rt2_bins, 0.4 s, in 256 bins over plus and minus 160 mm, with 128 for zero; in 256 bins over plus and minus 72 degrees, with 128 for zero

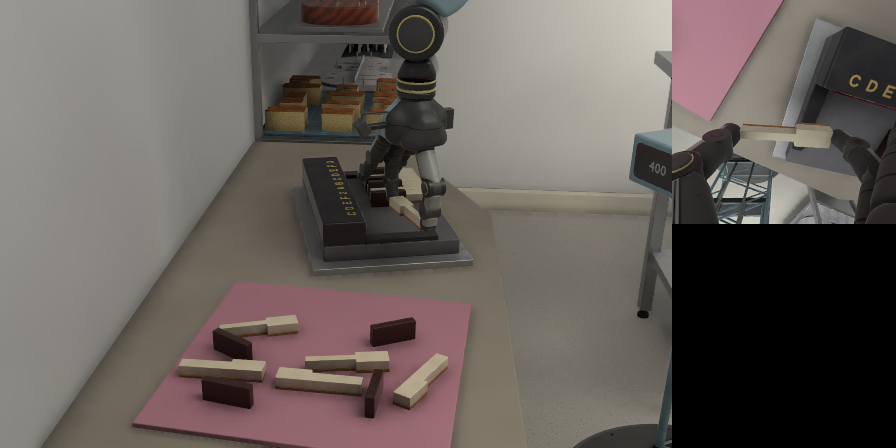R 521 -220 122, 1 -2 -100, -3 -100 2, 105, tips 0 -63 177, 30 123 159, 0 66 179, -30 126 156. Base. Camera 1117 880 610, -36 -85 -39, -92 39 0

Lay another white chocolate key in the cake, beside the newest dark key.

0 101 68 128 128 128 48 103 128 128 128 128 128 128 128 128 128 128 128 128 128 128 128
